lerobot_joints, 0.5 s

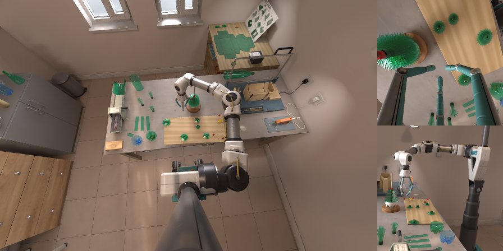R joints 93 14 -109 64 -79 75 105, 616 6 170, 0 0 -100, -53 85 0, 30, tips 0 -21 199, 18 11 199, -18 11 199. Torso joints 415. Base. Camera 44 -10 1155, 37 -2 -93, -7 -100 0
{"j1.pos": 93.4, "j2.pos": 14.3, "j3.pos": -109.2, "j4.pos": 63.5, "j5.pos": -79.4, "j6.pos": 74.8, "j7.pos": 105.4, "grip.pos": 17, "thumb_x.pos": 0.0, "thumb_y.pos": -21.2, "thumb_z.pos": 199.1, "index_x.pos": 18.3, "index_y.pos": 11.0, "index_z.pos": 199.2, "middle_x.pos": -18.4, "middle_y.pos": 10.8, "middle_z.pos": 199.2, "t1.pos": 415.0, "forward.pos": 0.0, "left.pos": 0.0, "turn_left.pos": 0.0}

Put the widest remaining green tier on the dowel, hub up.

{"j1.pos": 87.8, "j2.pos": 0.5, "j3.pos": -110.1, "j4.pos": 57.5, "j5.pos": -81.6, "j6.pos": 71.7, "j7.pos": 114.1, "grip.pos": 17, "thumb_x.pos": 0.0, "thumb_y.pos": -20.5, "thumb_z.pos": 199.0, "index_x.pos": 18.1, "index_y.pos": 10.8, "index_z.pos": 199.1, "middle_x.pos": -19.0, "middle_y.pos": 11.0, "middle_z.pos": 199.2, "t1.pos": 415.0, "forward.pos": 0.0, "left.pos": -0.1, "turn_left.pos": 0.0}
